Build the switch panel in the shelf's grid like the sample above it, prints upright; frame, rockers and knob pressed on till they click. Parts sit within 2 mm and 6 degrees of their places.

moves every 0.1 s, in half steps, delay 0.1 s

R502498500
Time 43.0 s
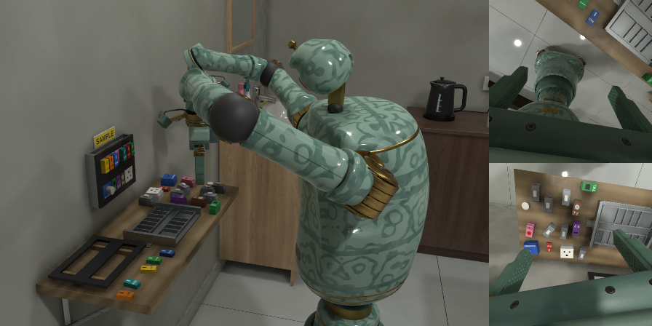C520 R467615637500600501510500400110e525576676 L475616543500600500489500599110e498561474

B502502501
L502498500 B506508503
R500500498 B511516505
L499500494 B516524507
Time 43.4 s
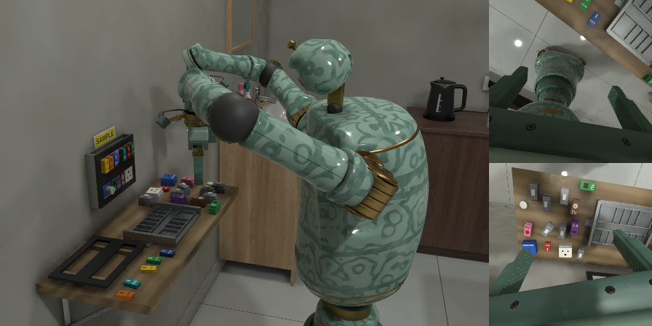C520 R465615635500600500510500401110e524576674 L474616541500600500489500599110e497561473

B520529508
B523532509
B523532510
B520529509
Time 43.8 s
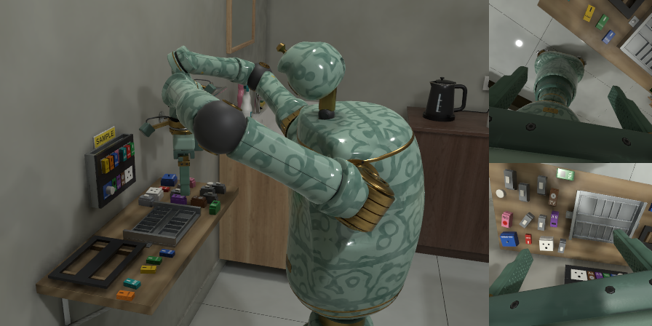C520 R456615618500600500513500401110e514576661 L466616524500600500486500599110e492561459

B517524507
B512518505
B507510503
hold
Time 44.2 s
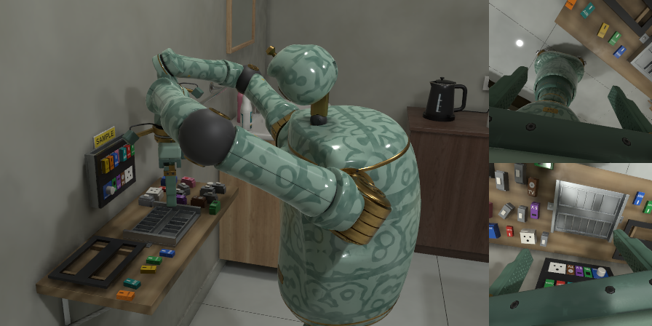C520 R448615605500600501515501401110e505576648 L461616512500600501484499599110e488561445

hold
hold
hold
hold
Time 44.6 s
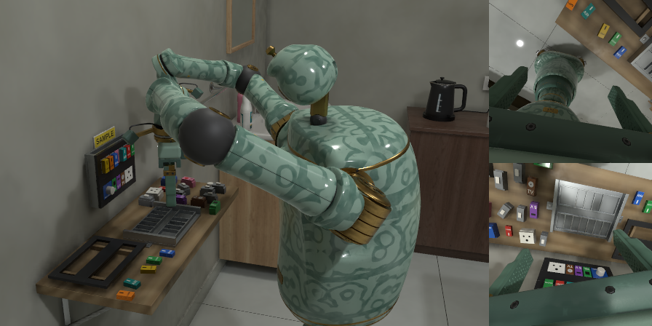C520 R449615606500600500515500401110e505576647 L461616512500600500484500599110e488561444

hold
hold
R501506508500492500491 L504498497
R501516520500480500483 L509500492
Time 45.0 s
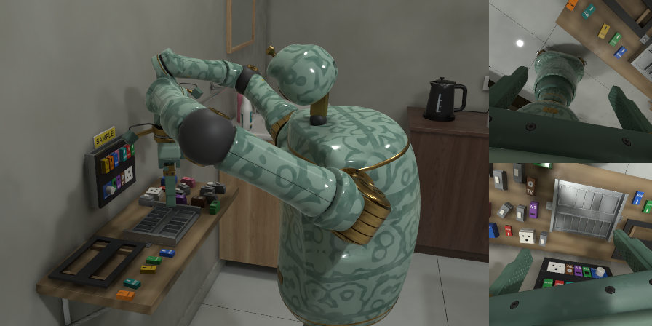C520 R448615606500600500515500401110e505576647 L461616512500600500484500599110e488561444

R500536551500456500500e511558520 L520500485
R499552581500434500491e527574528 L531498477
R500564608500420500500e541568528 L543498467
R499564618500414502491 L552498459
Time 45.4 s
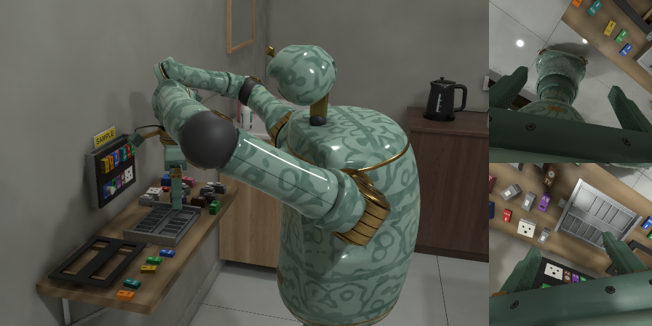C520 R448624619501600500550500413084e507586651 L466616508500600501484499599110e489561440

R501564615500412502500 L557500454
R499566606500418502492 L555500454
R499566577502438502500 L555500454
R500566547502462502491 L555500454
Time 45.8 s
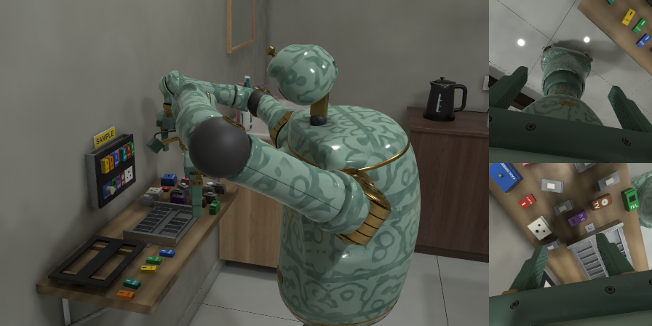C520 R448638642501600499590499457067e516597655 L478616499500600501484499599110e493560430

R499564518502482502500 L555498454
R499564506 L555498454
R498566500 L555500454
R500566500 L553500455
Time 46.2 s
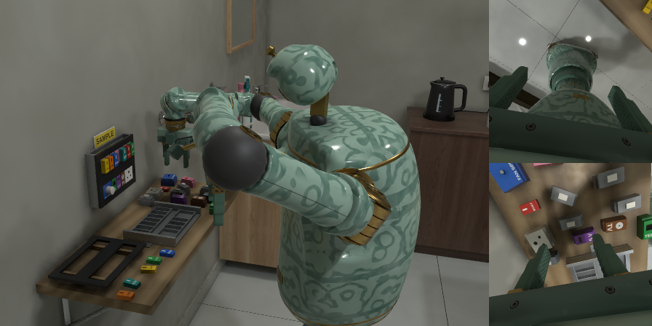C520 R448652646500600500595500469058e519600655 L489616490500600501484499599110e500561419

R500564498 L548500462
R500558498 L540500469
R500542500 L523500480
R500524500 L513498490
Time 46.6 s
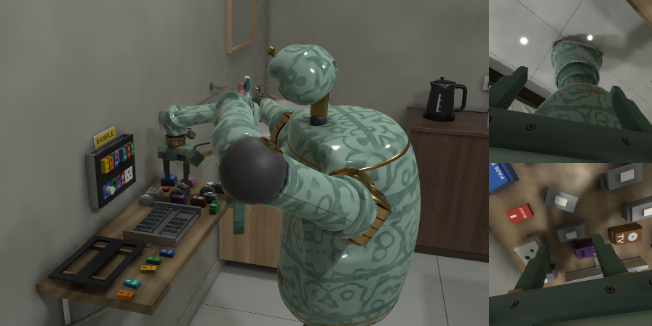C520 R448665646500600500595500469058e518601655 L499616482500600501484499599110e506562411

R500510500
hold
hold
hold
hold
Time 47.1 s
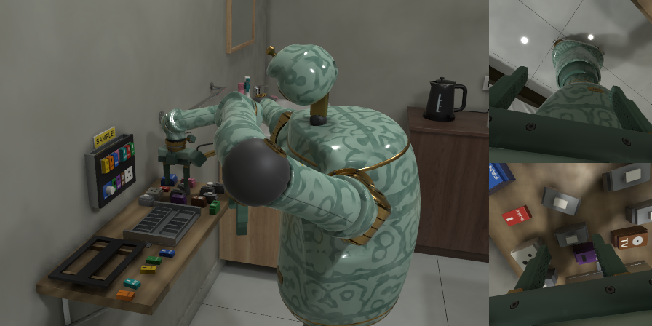C520 R448668646500600500595500469058e518601655 L500616482500600500484500599110e507562410

hold
R502498500
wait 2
R500498498
hold
R502500500
R504512499
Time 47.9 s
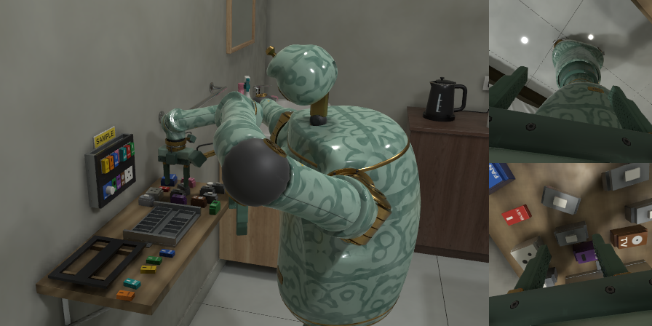C520 R448667645500600500595500469058e518601655 L500616482500600500484500599110e507562410

R504522499
R504528501
R502528502
R500518500
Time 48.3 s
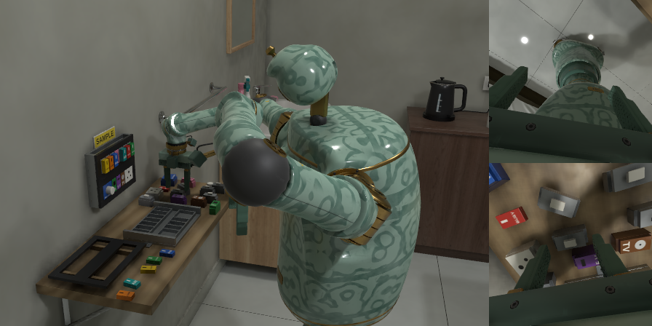C520 R448671645500600500595500469058e518601655 L500616482500600500484500599110e507562410

R500508500500500500472
hold
R502500500
hold
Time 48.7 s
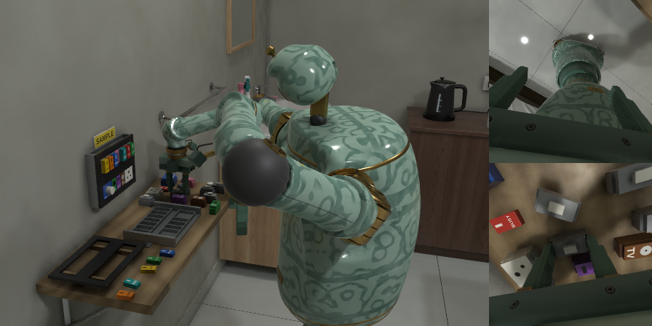C520 R448674646500600500595500469041e517601655 L500616482500600500484500599110e507562410

R500498500
R500484500
R500466498
R499446492
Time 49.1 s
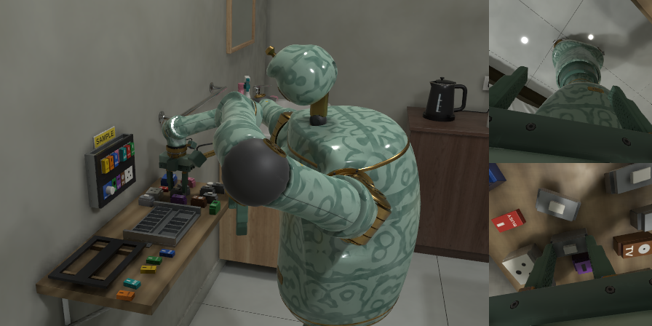C520 R448672646500600500595500469041e518601655 L499616482500600500484500599110e507562410

R497438480
R488456451500498498500
R478482418
R468496394500498500500
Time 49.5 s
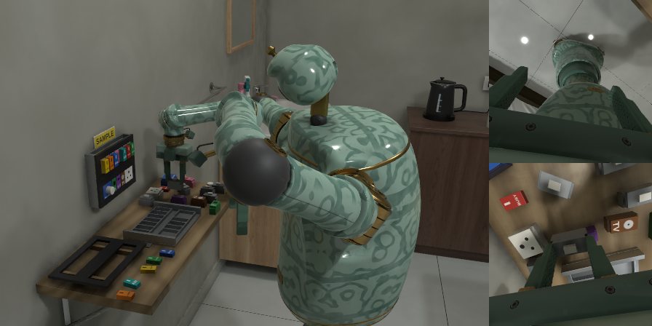C520 R447662638500600500595500469041e517600655 L500616482500600500484500599110e507562410

R466498382500498500500
R466498378500496500500
R465498376e414468457
R465500376498498500500e415468449
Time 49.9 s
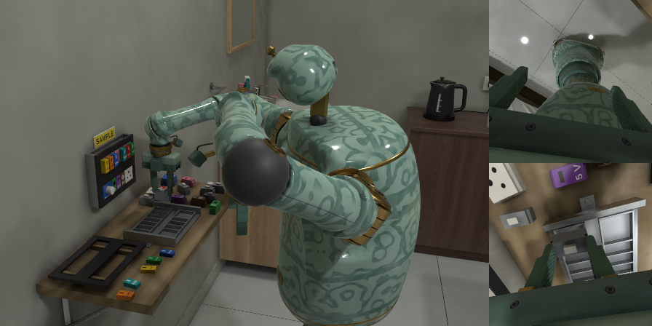C520 R439662613501600501596500471041e502595650 L500616482500600500484500599110e507562410

R465498376498498500500e413472439
R466500380498498500500
R467498388498496502500
R476498415
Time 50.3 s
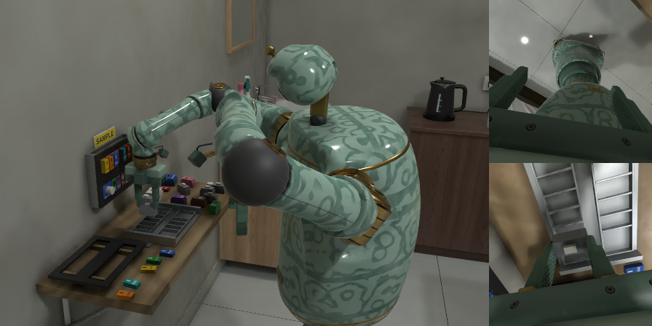C520 R432662588501600501596499473041e484589637 L499616482500600500484500599110e507562410

R485498446
R492502475
R497506492
R500504500500500500500
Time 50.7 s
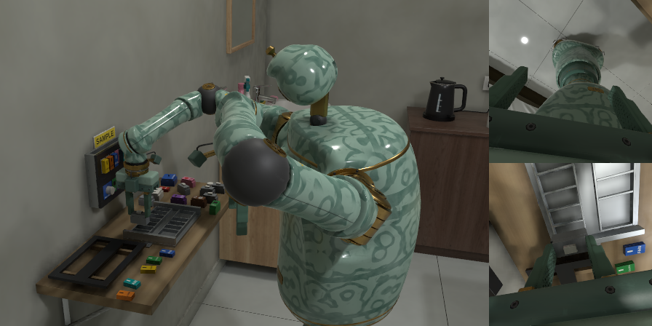C520 R429663577500600500596500474041e476588628 L500616482500600500484500599110e507562410

hold
hold
R500516500
R500532502498500500500
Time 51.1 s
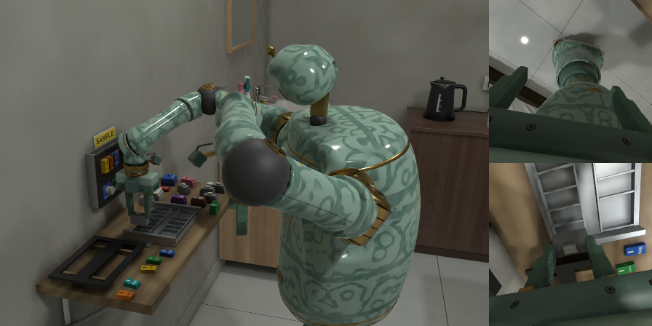C520 R429663577500600500597500474041e476588628 L500616482500600500484500599110e507562410

R500536502
R500532500
R502524500500500502500
R502518500
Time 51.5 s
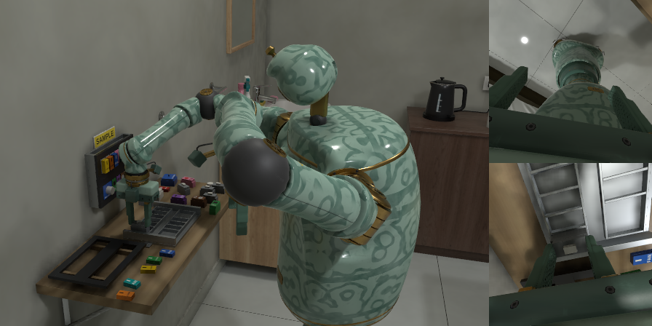C520 R429671577500600500597500474041e475592628 L500616482500600500484500599110e507562410

R502510500
hold
hold
R500500500
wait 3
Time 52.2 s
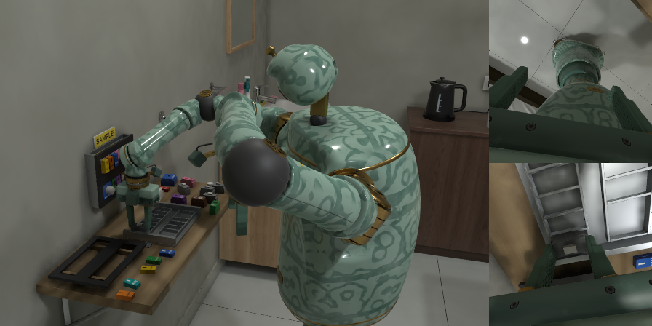C520 R429672577499600500597500474041e475593628 L500616482500600500484500599110e507562410

R502500500500500500510
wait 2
R500498500
hold
R500488500
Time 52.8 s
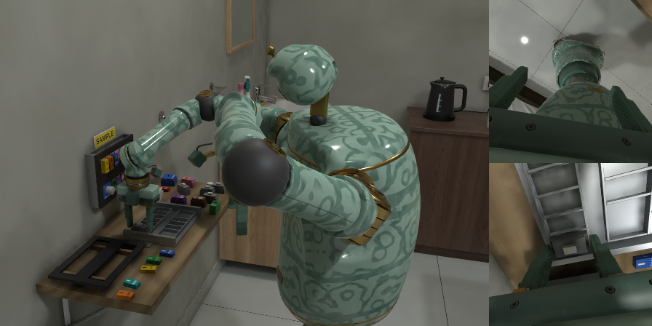C520 R429672577500600500597500474051e475593628 L500616482500600500484500599110e507562410

R502476502
R510468513
R523470527500500500503
R541480552
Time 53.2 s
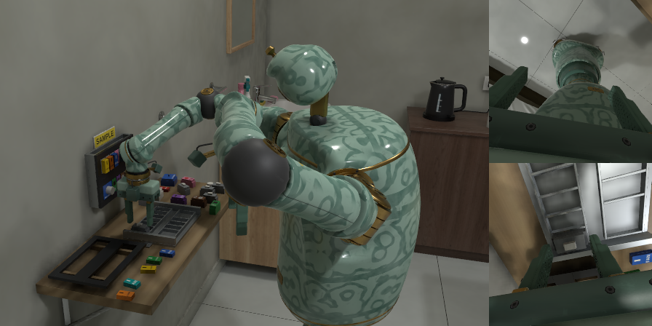C520 R430668578499600500597501474051e476591629 L499616482500600500484500599110e507562410

R559492577
R572498593
R577500599500498498500
R579500600
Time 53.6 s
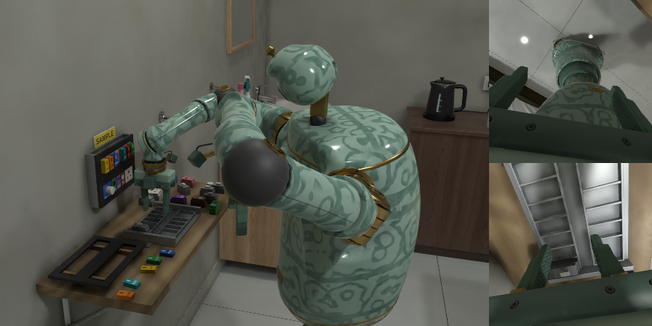C520 R441666593499600499596501474054e491593643 L499616482500600501484500599110e507562410

R579500600502498498503
R577502601
R577502601
R577500601
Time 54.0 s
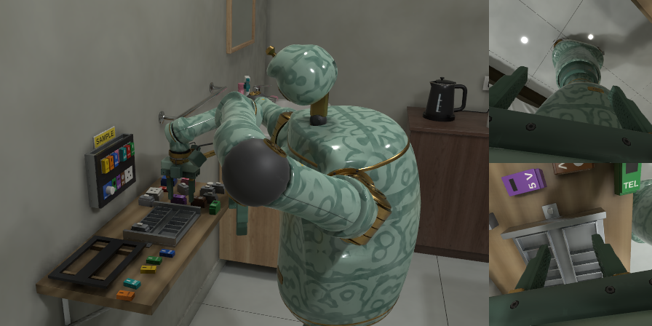C520 R457666614499600499597500475057e516600655 L500616482500600501484500599110e507562410

R577500599e618546503
R567502584e599538496
R551502563502498500500e572526492
R529504538e537514494
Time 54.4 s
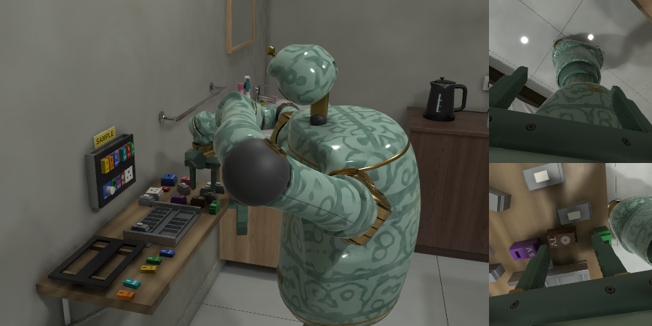C520 R472666634500600500597500475057e541609657 L500616482500600501484500599110e507562410

R513510518
hold
R502504502
hold
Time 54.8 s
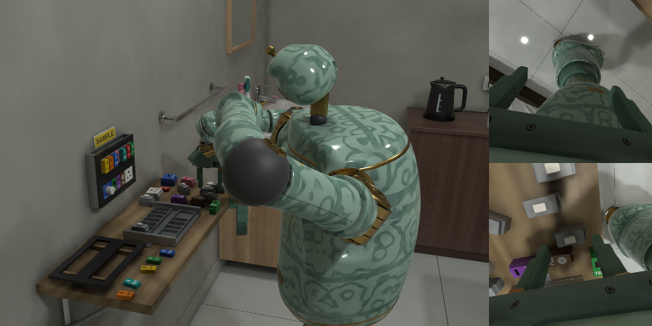C520 R476667639500600500597500476057e546611656 L500616482500600500484500599110e507562410

hold
R500510500500502498500
R498522500500504498500
R500528500
R500526500
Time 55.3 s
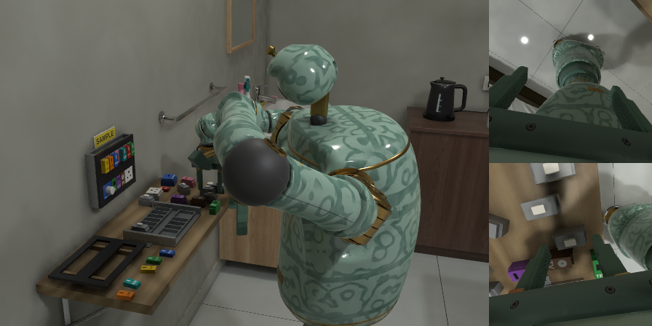C520 R476670639501600500597499474057e545611656 L500616482500600500484500599110e507562410

R502518500
R500508500500500500473
hold
R500500500
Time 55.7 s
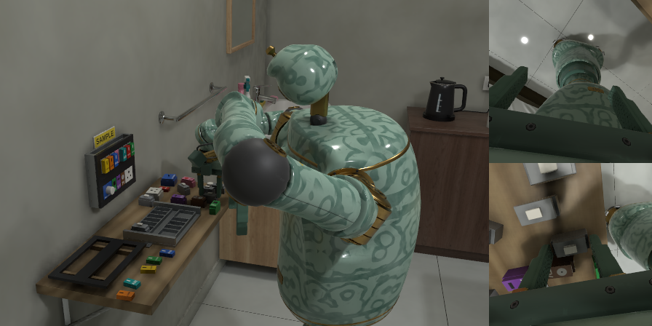C520 R476674639501600500597499474041e545611656 L500616482500600500484500599110e507562410

hold
R500498500
R502484500e500506498
R500466498
R497446492
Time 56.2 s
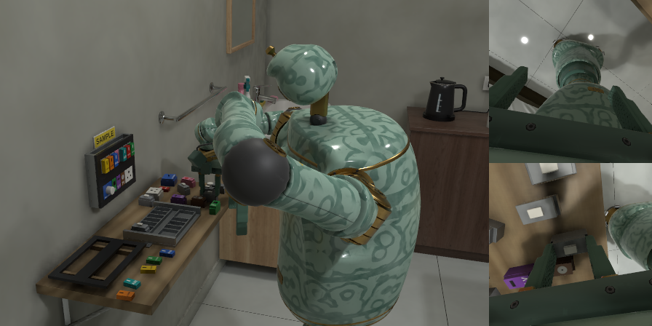C520 R476672639501600500597499474041e545611656 L499616482500600500484500599110e507562410

R489434484
R469450460
R447476436
R429492416
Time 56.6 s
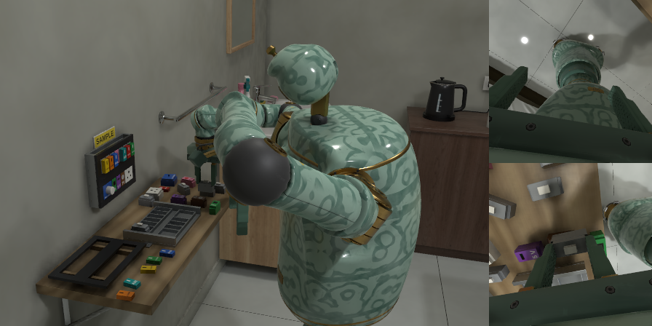C520 R472661633501600501597499474041e541608657 L500616482500600500484500599110e507562410

R422498406
R419500400
R419498400
R419498400e377464455
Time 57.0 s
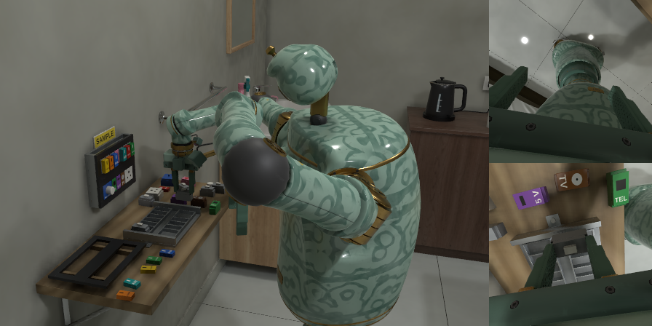C520 R455661613502600501597499474041e516600655 L500616482500600500484500599110e507562410

R419498402e383462444
R417498404501500504500
R424498409
R442498429
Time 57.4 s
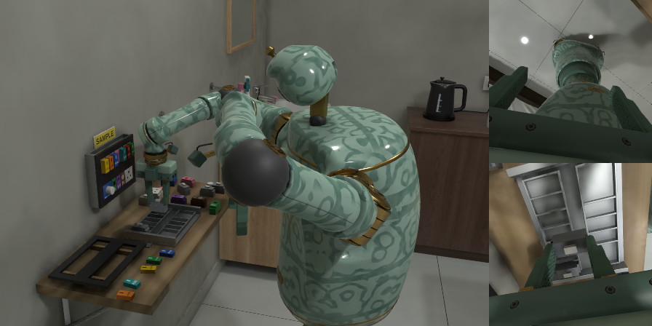C520 R438661593501600501597499474041e491592643 L499616482500600500484500599110e507562410

R462502454
R480508479
R493514493
hold
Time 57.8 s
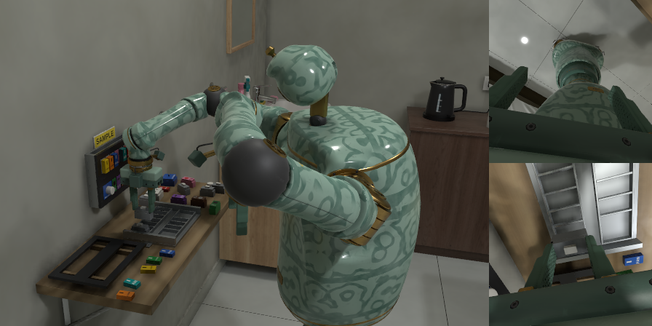C520 R431662584500600501597500474041e480591633 L500616482500600500484500599110e507562410

R500502500
hold
hold
R500516502498502500500
R500532502
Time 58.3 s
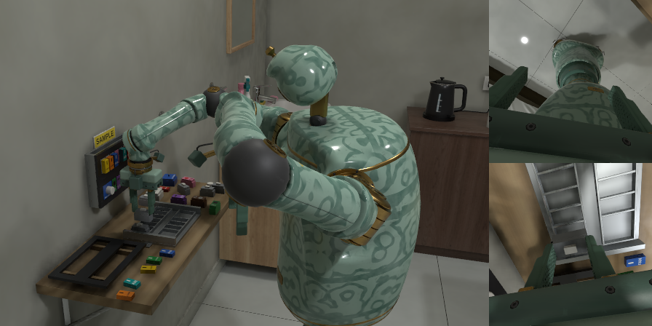C520 R431663584500600501597500474041e480591633 L500616482500600500484500599110e507562410

R500536502498502502500
R500530500498500502500
R502524500
R500520500
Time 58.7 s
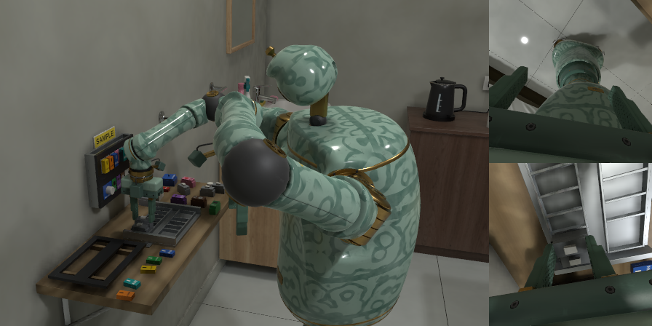C520 R431670584499600500596500473041e480595633 L500616482500600500484500599110e507562410

R500512500 L500500500
hold
hold
hold
R500500500
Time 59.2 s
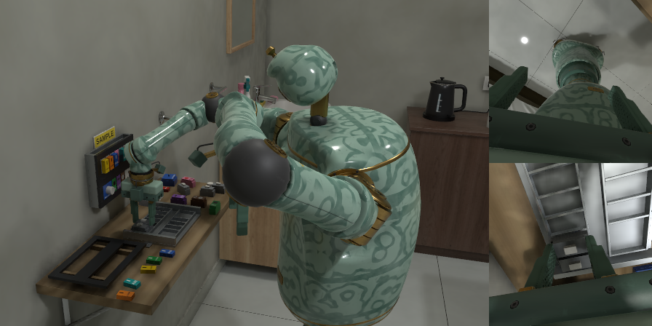C520 R431672584500600499596500473041e479596633 L500616482500600500484500599110e507562410

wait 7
R500500500500500500510
hold
hold
hold
hold
hold
hold
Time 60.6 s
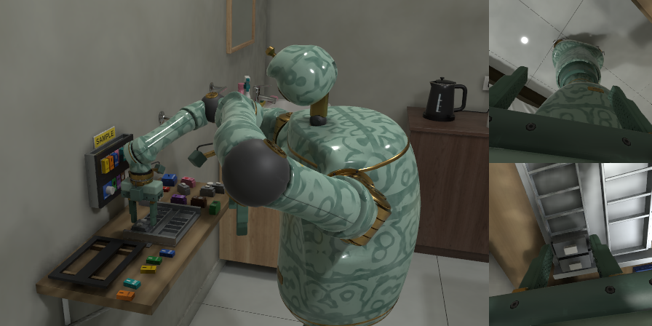C520 R431672584500600499596500473051e479596633 L500616482500600500484500599110e507562410

R502490500
R502478500
R511470506500510500500
R525470518500526500503
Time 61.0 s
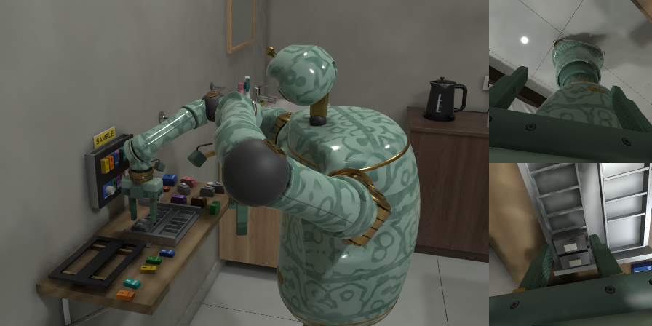C520 R431669584500600499596500473051e480595633 L500616482500600500484500599110e507562410

R549478537500546500500
R574492557500566498500
R592500568500580498500
R597500571502584498503
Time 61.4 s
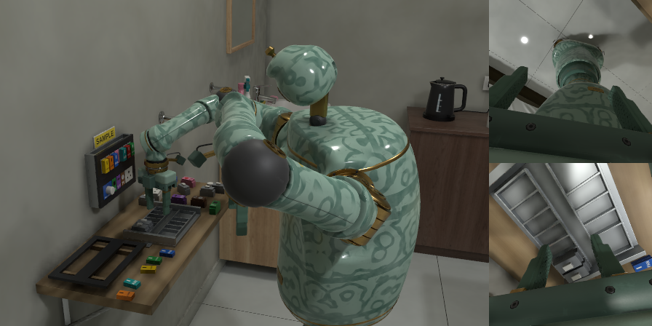C520 R443666593499600499579500438054e490594642 L500616482500600501484500599110e507562410

R599500573502586498500
R601502574500586498500
R603502574499586496500
R599500573499584496500
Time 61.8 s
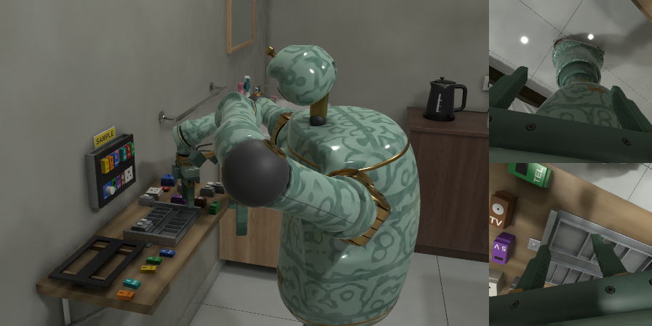C520 R464666609499600499527500404057e515600654 L500616482500600501484499599110e507562410

R585506563502576498500e625542506
R567514548502562498500e595532497
R541518530502540498500e556518495
R521520515502520498500e524510496
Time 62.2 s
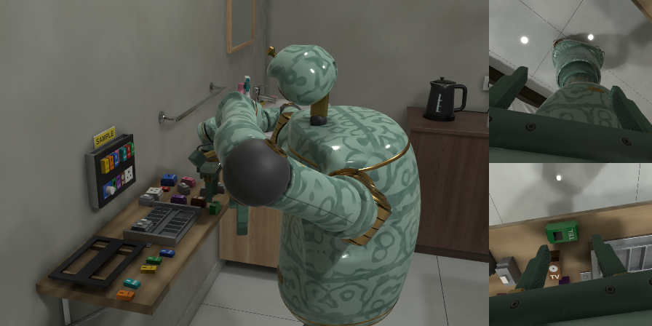C520 R480667620500600500477500403057e540609657 L500616482500600501484500599110e507562410

R507514505e506504499
R500506502
hold
hold
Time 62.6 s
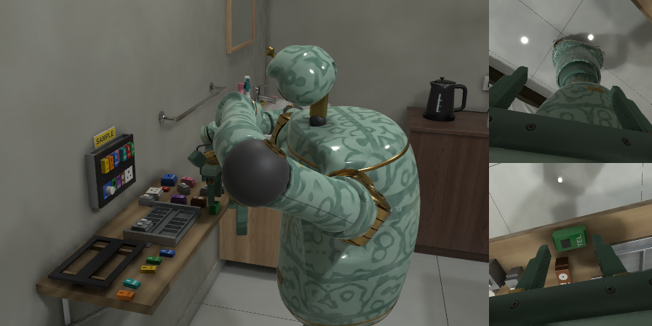C520 R481670622500600500472500404057e543610656 L500616482500600500484500599110e507562410

hold
R500506500500502500500
R500514500
R500516500500502500500
R500514500
